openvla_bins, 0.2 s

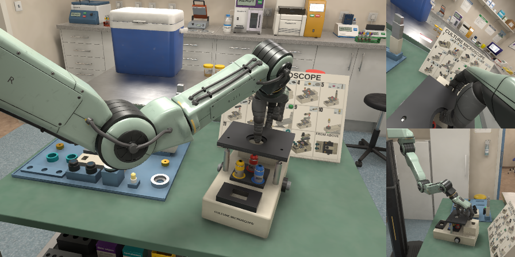R 191 6 848, -2 88 47, 41 -42 81, 53, tips 20 19 149, 31 91 150, 9 91 150, -14 52 68. Camera 561, 3 -89 -45

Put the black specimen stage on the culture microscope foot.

127 130 129 127 128 129 84 128 128 128 128 128 128 128 128 128 128 128 128
